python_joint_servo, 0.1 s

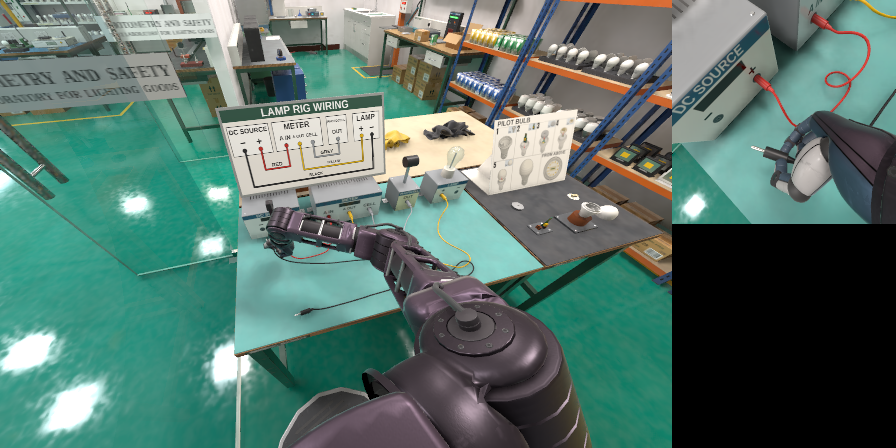R joints 46 33 -56 88 41 -77 152, 578 -120 871, 46 60 -65, -1 -73 -68, 1, tips 14 29 90, 16 47 92, 5 38 53, -9 36 47, -18 35 43. Torso joints 718. Base. Camera 116 -48 1439, 56 -39 -74, -57 -82 0
arm.servo_j([0.795, 0.567, -0.969, 1.527, 0.709, -1.337, 2.652])
arm.gripper.move(0.001)
arm.move_thumb(0.014, 0.029, 0.090)
arm.move_index(0.016, 0.047, 0.092)
arm.move_middle(0.005, 0.038, 0.053)
arm.move_ring(-0.009, 0.036, 0.047)
arm.move_little(-0.018, 0.035, 0.043)
torso.move(0.718)
base.move(0.000, 0.000, 0.000)

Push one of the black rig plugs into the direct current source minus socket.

arm.servo_j([0.792, 0.493, -0.926, 1.399, 0.676, -1.292, 2.749])
arm.gripper.move(0.000)
arm.move_thumb(0.017, 0.052, 0.075)
arm.move_index(0.020, 0.026, 0.075)
arm.move_ring(-0.009, 0.035, 0.047)
